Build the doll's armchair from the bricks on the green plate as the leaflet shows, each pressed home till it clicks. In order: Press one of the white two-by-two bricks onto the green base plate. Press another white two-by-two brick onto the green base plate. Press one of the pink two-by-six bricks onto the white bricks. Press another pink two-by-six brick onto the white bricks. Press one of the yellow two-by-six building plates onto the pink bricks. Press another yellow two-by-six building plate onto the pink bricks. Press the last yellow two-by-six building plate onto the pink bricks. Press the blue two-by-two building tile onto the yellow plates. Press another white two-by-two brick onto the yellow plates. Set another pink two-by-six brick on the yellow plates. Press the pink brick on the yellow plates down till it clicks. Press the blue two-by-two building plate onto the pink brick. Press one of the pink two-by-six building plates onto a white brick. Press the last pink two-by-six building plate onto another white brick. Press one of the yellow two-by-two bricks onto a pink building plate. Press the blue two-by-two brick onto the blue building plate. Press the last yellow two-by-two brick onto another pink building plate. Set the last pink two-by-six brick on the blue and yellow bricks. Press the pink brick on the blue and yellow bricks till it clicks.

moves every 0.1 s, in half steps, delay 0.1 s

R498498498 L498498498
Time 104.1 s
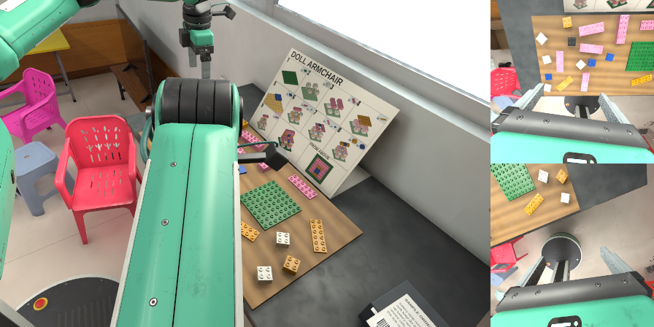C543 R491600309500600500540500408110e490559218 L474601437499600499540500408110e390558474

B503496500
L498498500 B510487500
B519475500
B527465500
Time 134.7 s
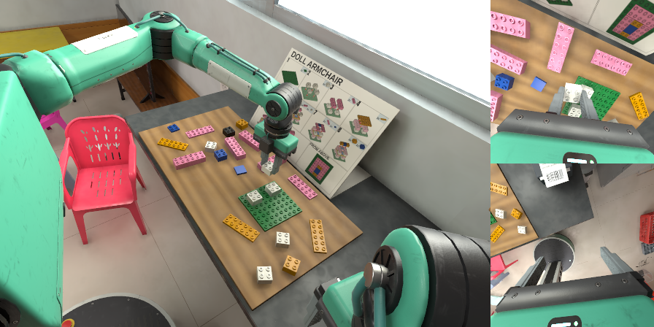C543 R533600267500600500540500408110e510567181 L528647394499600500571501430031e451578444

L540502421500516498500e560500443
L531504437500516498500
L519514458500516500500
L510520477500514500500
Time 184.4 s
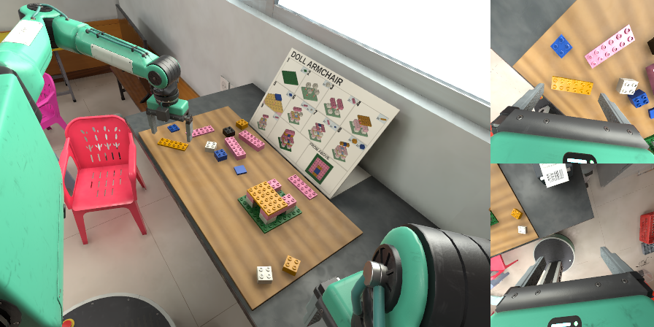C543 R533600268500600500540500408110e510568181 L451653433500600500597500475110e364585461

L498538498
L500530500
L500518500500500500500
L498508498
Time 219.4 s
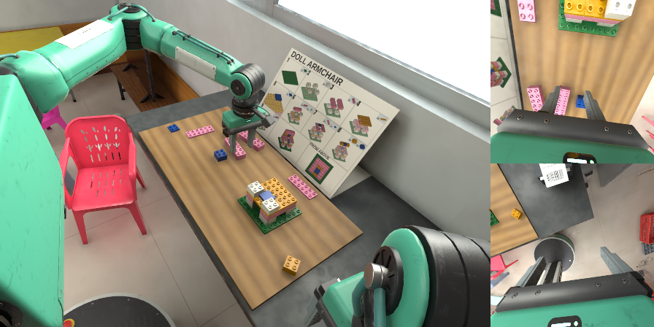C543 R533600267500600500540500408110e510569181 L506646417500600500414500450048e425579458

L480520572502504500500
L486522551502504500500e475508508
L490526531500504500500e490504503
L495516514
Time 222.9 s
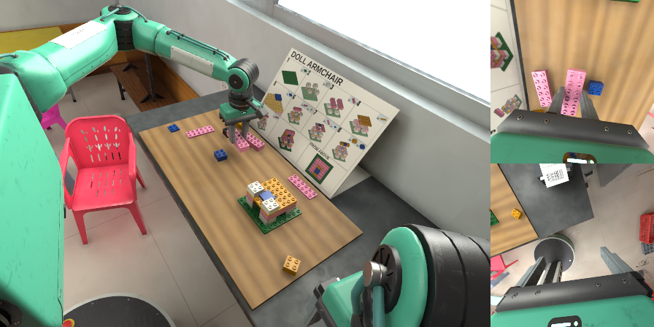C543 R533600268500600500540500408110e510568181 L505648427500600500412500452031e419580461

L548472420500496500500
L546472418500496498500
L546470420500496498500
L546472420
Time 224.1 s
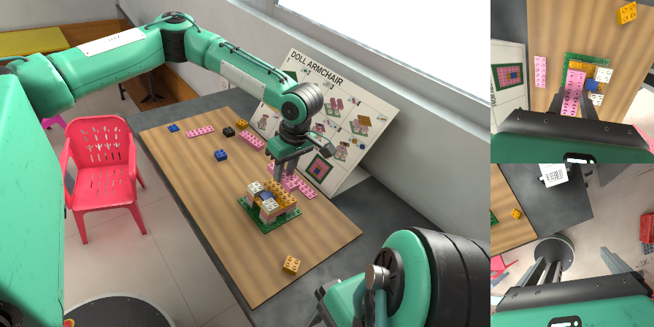C543 R534600267500600500540500408110e510568181 L534638379499600500417500445031e461575436

hold
hold
hold
hold
hold
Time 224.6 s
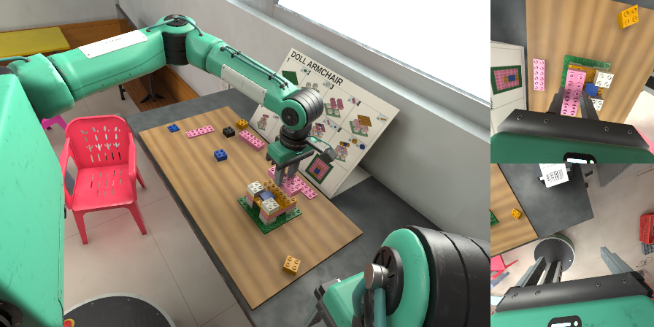C543 R533600267500600500540500408110e510568181 L534640378500600500417500444031e461576435

hold
L496498504
Le502496498
hold
L498498500
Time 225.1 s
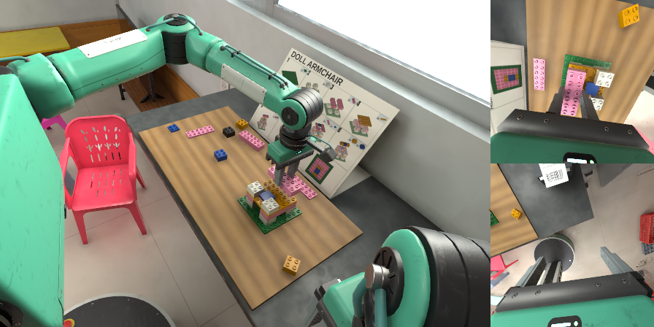C543 R533600267500600500540500408110e510568181 L534640379500600500417500444031e461576435

hold
L498506500
L498518500
L498524500
L498522500
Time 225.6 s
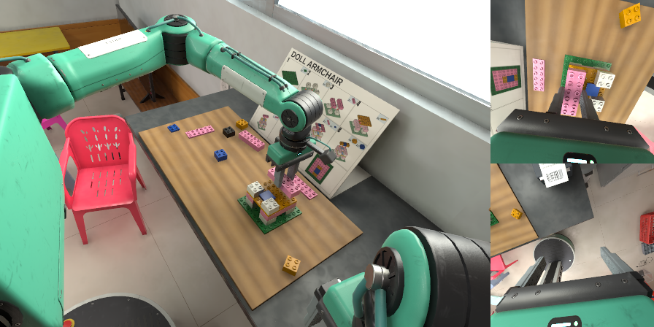C543 R533600267500600500540500408110e510568181 L534642378500600500417500444031e461576435

L496516500
L496510500
L498506500
L500502498
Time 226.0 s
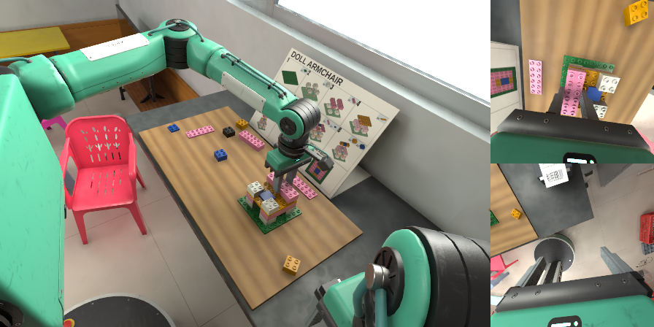C543 R533600267500600500540500408110e510568181 L534646378500600500417500444031e461579435

L500500500
L500500504
L496500506
L494500506
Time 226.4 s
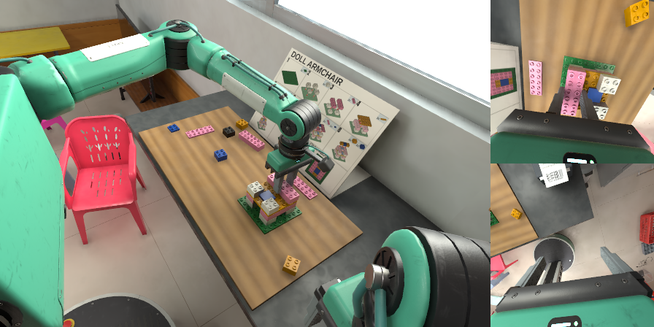C543 R533600267500600500540500408110e510568181 L535646378500600500417500444031e462579435

L492500503
L494500498
L496500496
L500500496
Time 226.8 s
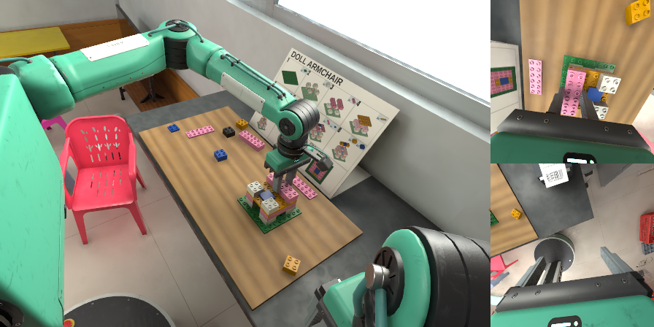C543 R534600267500600500540500408110e510568181 L534646379501600500417501444031e461579435

L500506498
L500514500
L498520500
L498524500502500498500
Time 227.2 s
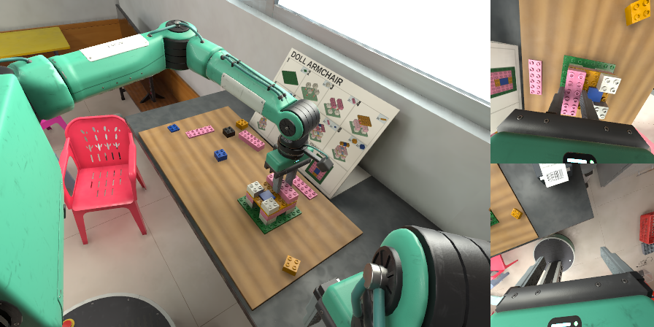C543 R533600267500600500540500408110e510568181 L534646378500600500417501444031e462579435

L498528500
L498528500496500504500e508510493
L498526500494500506500
L498522500498500502500
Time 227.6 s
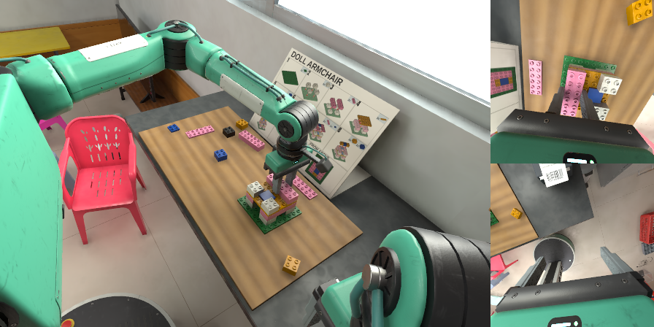C543 R533600267500600500540500408110e510568181 L534647378501600501417501444031e462579435

L498522500
hold
hold
L498510500
L498502500500500500510
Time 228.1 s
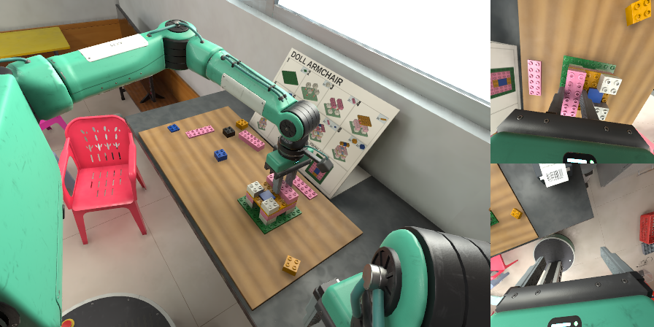C543 R533600267500600500540500408110e511568181 L534647378500600500418500443031e462579435

L498500500500502500508
hold
hold
L496492500
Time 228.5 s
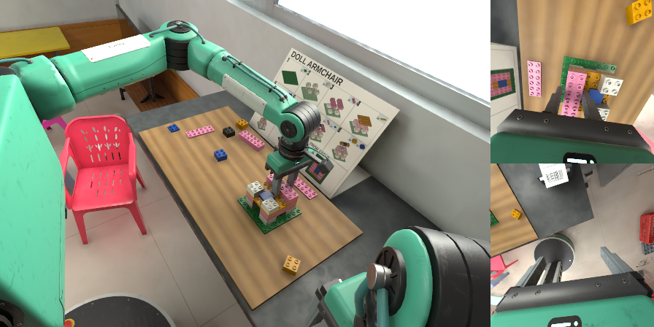C543 R534600267500600500540500408110e510568181 L535648378500600500417500444039e462579435

L496476502
L498464502
L498472500
L496486500
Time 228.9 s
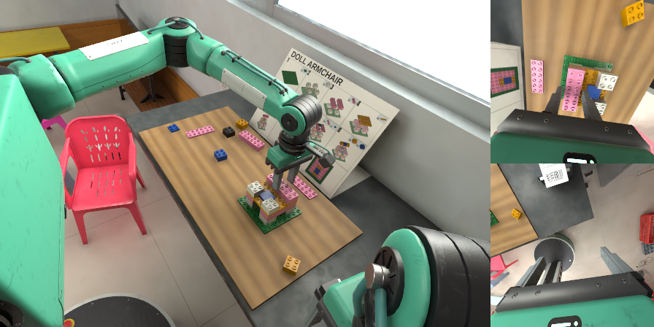C543 R533600267500600500540500408110e510568181 L535643378500600500417500444039e461577435

hold
hold
L498500500500498500474
hold
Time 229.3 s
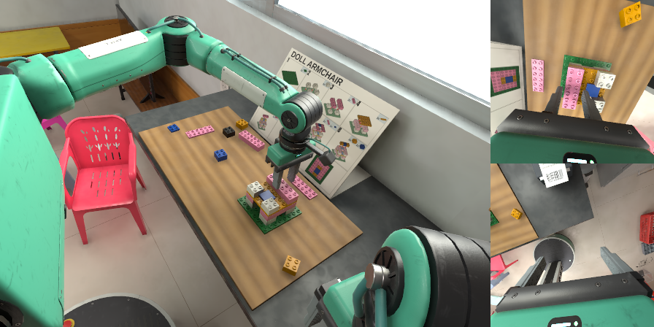C543 R533600267500600500540500408110e510568181 L534642378500600500417500444039e461577435

hold
hold
hold
hold
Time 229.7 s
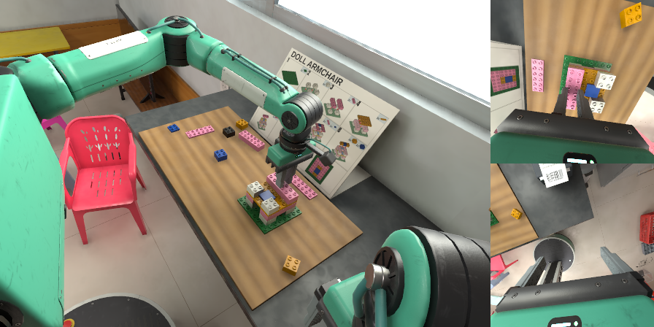C543 R533600267500600500540500408110e510568181 L534642378500600500418500443013e461577435

hold
L498506502
L498516502
L496522502
L496526502
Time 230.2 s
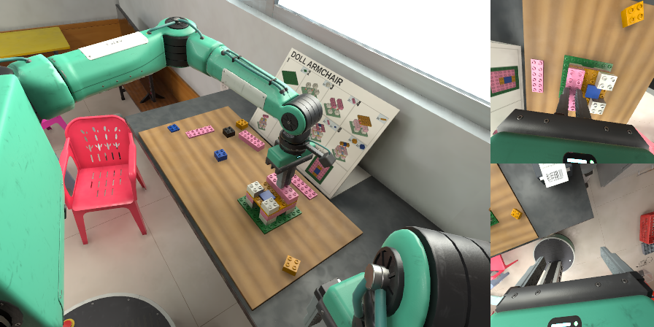C543 R533600267500600500540500408110e510568181 L534643378500600500417500444013e461577435

L496534502502500498500
L498540502504502496500
L498540502498502502500
L498540502495500508500
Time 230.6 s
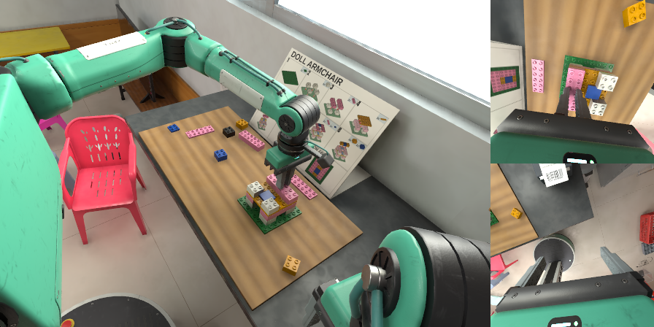C543 R533599267500600500540500408110e511568181 L534644378502600501417503444013e461578435

L498540502e506516496
L496540502502500500500e500508500
L496540502502500498500
hold
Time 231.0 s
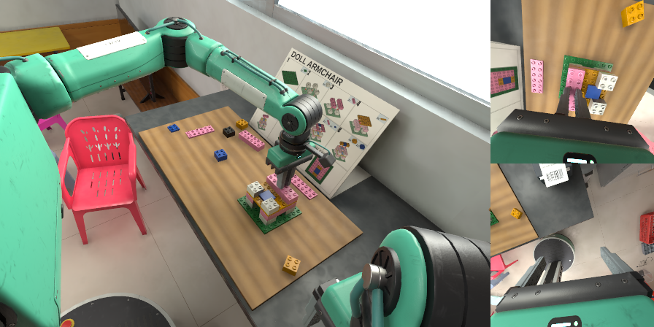C543 R533600267500600500540500408110e511568181 L535644379500600500417500444012e462577435

hold
hold
L496516500
L494492502502500500535
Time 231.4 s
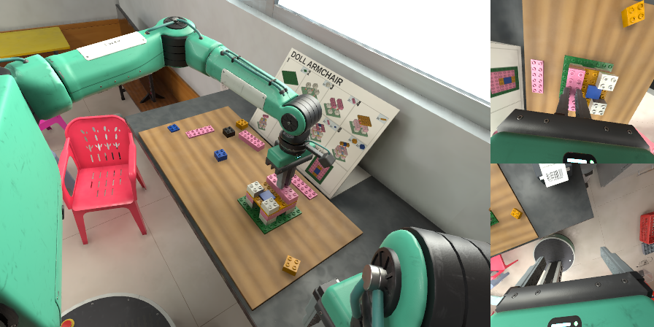C543 R533600267500600500540500408110e511569181 L535644379500600500417500444012e462577435

L489472507
L477456514
L458466529500498498500
L441486547
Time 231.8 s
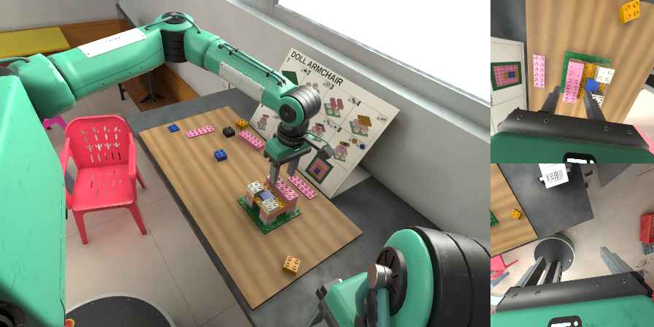C543 R534600267500600500540500408110e510569181 L532638381500600500417500444048e459575437

L431502562e434498553
L423510570500498500500e426500554
L419512571e420506552
L419512569e414512551
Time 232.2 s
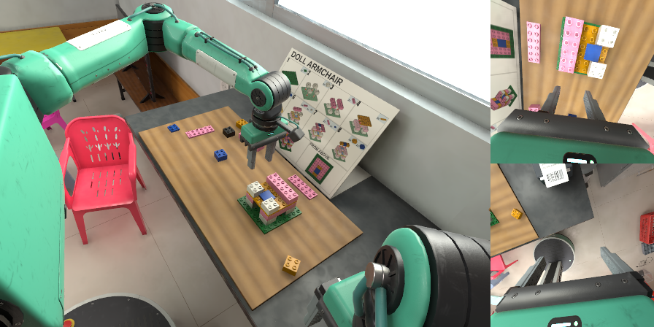C543 R534600267500600500540500408110e510568181 L517639394501600501418501442048e445574448

L419512569e411510545
L419512571500498502500e407512541
L419512571e404512536
L419512569e402508530
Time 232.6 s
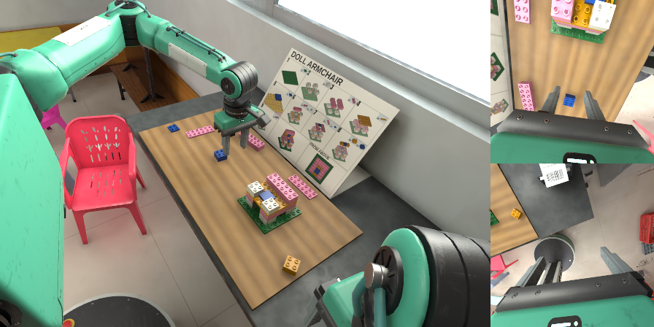C543 R533600267500600500540500408110e510568181 L499641409500600500419501442048e425576459

L419512569500498500500
L419510569
L419510569
L419512569500498502500
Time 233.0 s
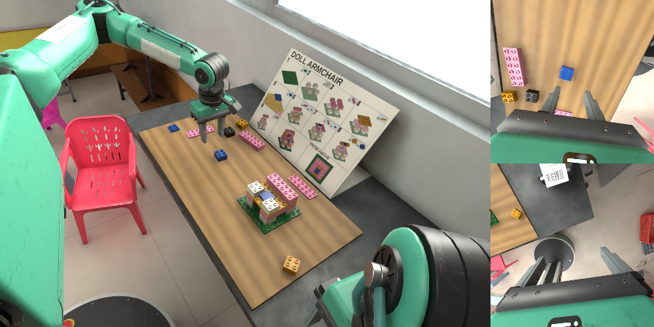C543 R533600268500600500540500408110e510568181 L482644424501600500419501441048e402579464

L419512569
L419512569
L421512568
L421510568500498500500
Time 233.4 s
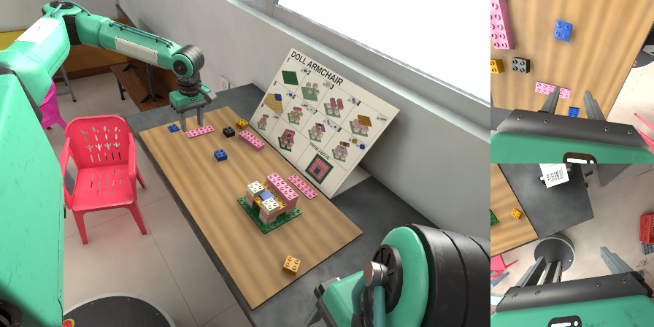C543 R533600268500600500540500408110e510568181 L465647439500600500420500440048e378583464

L427510562
L436512553500498500500
L455518540
L472524524
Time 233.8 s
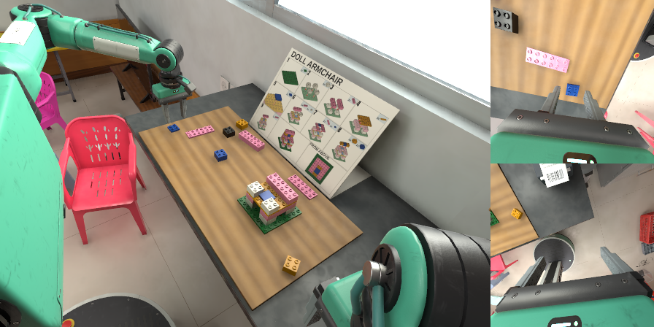C543 R533600268500600500540500408110e510568181 L450650452500600500421500439048e359585460

L485518509
L494506502
hold
hold
hold
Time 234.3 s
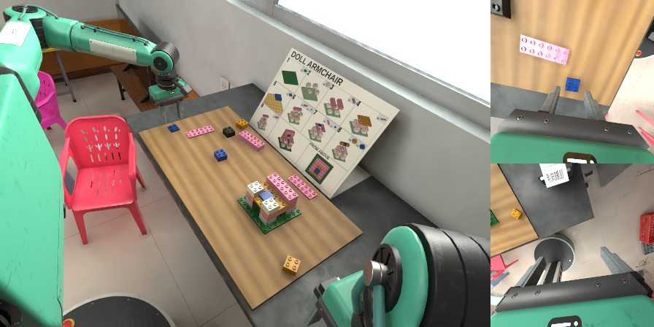C543 R533600268500600500540500408110e511568181 L447653455500600500421500439048e355586459

hold
L500498496
hold
L500498496
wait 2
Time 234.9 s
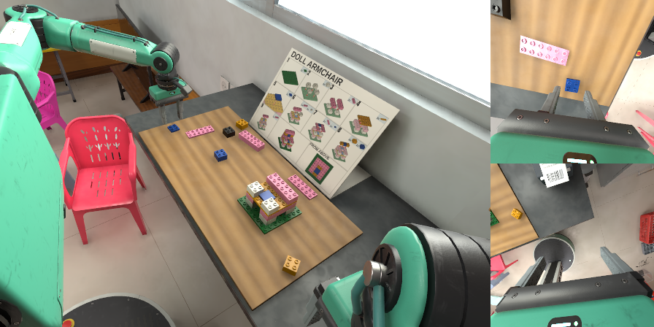C543 R533600268500600500540500408110e511568181 L448653454500600500421500439048e356586459

hold
L500516498500498500500
L500534500
L498536500
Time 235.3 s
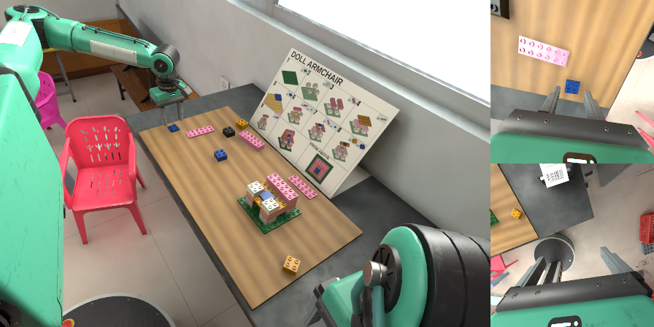C543 R533600268500600500540500408110e510568181 L448655454500600500421500439048e356586459

L498528498
L498518498
L498510498
hold
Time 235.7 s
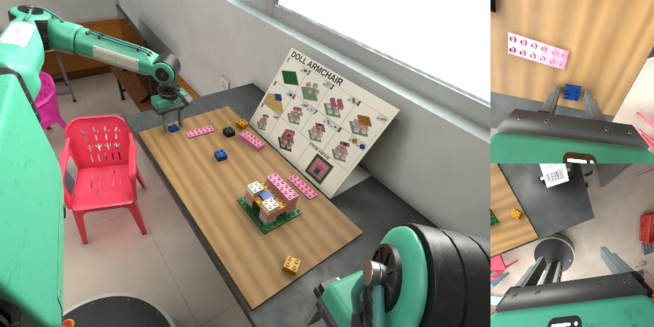C543 R533600268500600500540500408110e511568181 L448661454500600500421500439048e357586459

hold
L500498500500500500460
L500498500500500500460
L500498498500500500460
L498498498500500500469
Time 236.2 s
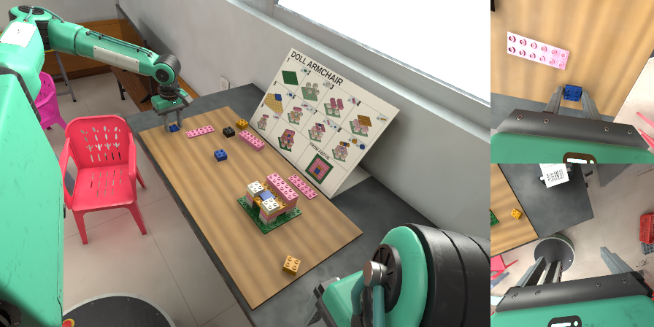C543 R533600268500600500540500408110e511568181 L448661454500600500421500439031e357586459

L498496498
L498480498
L502464496
L517456485
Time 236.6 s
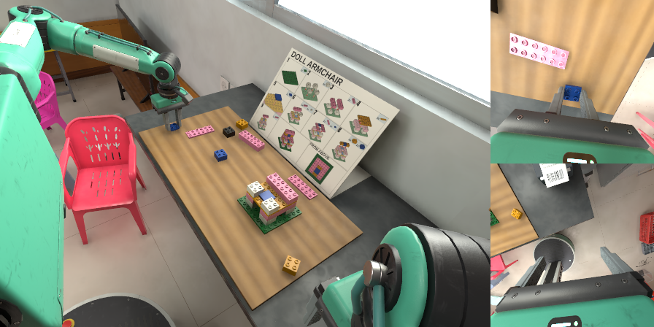C543 R533600268500600500540500408110e511568181 L448659454500600500421500439031e357586459

L534458469500502500500
Re502502502 L554468450e564488519
L567478439e584484522
L575482432502502500500e596484521
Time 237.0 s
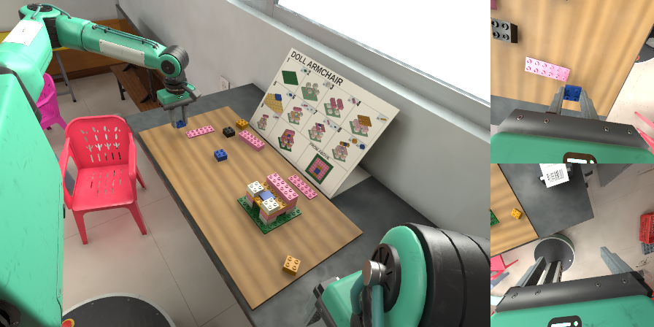C543 R533600268500600500540500408110e511569181 L457651446500600500421500439031e364585462

L575484430e598486516
L575484432e601486510
L575484432e605486504
L575482432500502498500
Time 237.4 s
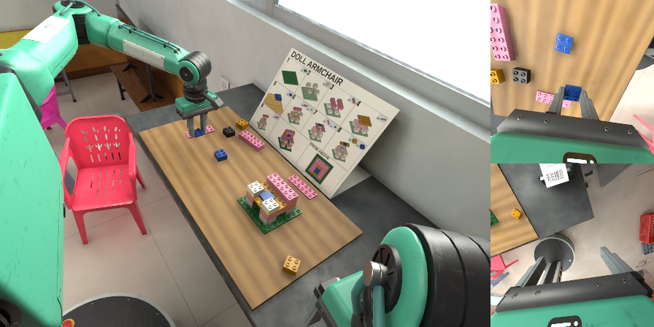C543 R533600268500600500540500408110e511568181 L474648432500600501420500440031e385581465

L575482430
L573484432
L573484432498502500500
L575482432e602482474
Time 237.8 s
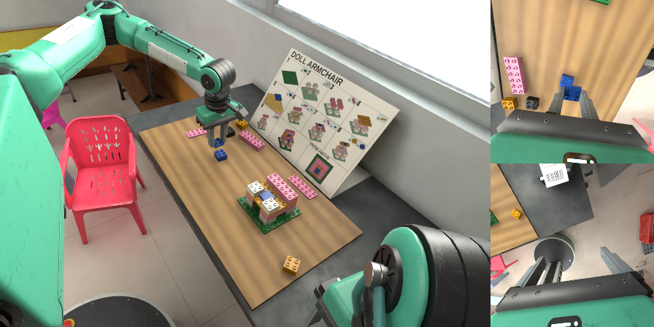C543 R533600268500600500540500408110e511569181 L490645417500600500419500441031e408579463

L575482432
L575482432502502498500
L575484434
L575484434
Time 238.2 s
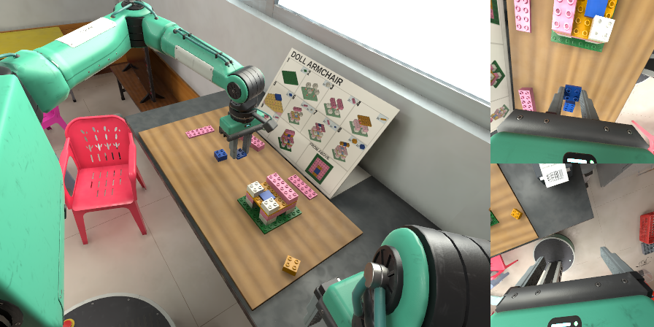C543 R533600267500600500540500408110e511569181 L507642402500600501419500442031e429576457

L575484432e588494449
L573484432500502500500e586490443
L571486434e578492442
L564494443500502498500e568500445
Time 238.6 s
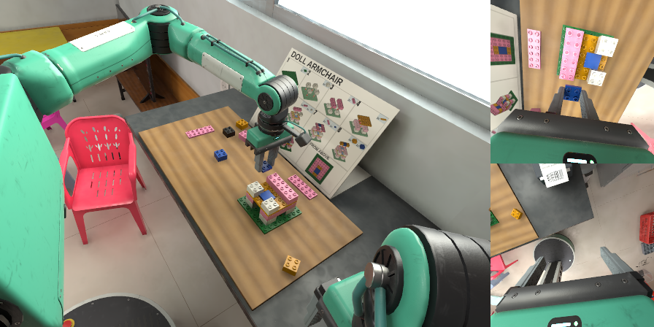C543 R533600267500600500540500408110e510568181 L524639388499600501418500443031e449574445

L551502454e553504454
L532512471
L517518485
L506512494498502498500
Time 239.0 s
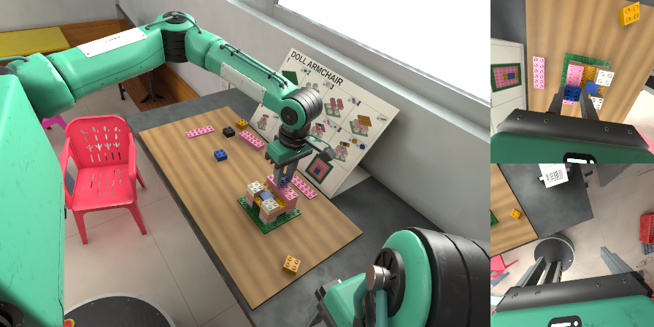C543 R534600267500600500540500408110e510569181 L534640379500600501418500443031e460574435

hold
L496498502500500500500
hold
hold
L498502500500502500500
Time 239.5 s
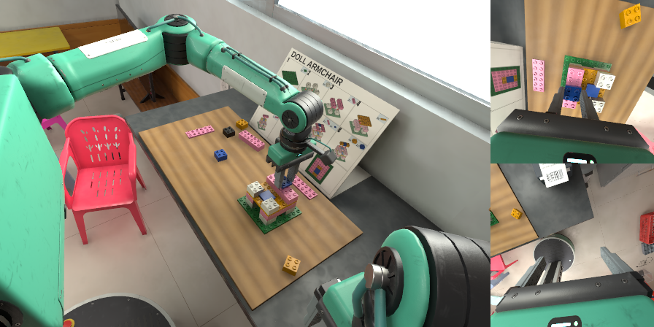C543 R533600267500600500540500408110e510569181 L535641378500600500417500444031e461576435

L498506500
L496508500
L496506500
L498504500
